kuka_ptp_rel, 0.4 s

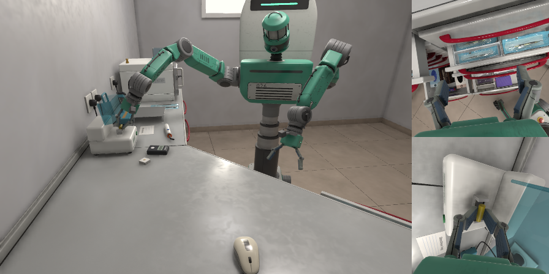R joints 132 35 2 62 -58 -54 -16, 606 -700 258, 14 -48 -87, 25 -83 50, 13. L joints 122 -7 26 84 -46 -16 28, 634 23 135, 41 -23 -88, -49 -87 0, 116. Torso joints 236. Base. Camera 1591 -121 662, -90 -17 -40, -18 98 -1

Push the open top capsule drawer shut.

R: PTP_REL {A1 -0.43, A2 0.07, A3 0.07, A4 -0.24, A5 0.09, A6 0.04, A7 -0.10}
R: GRIP(23.1)
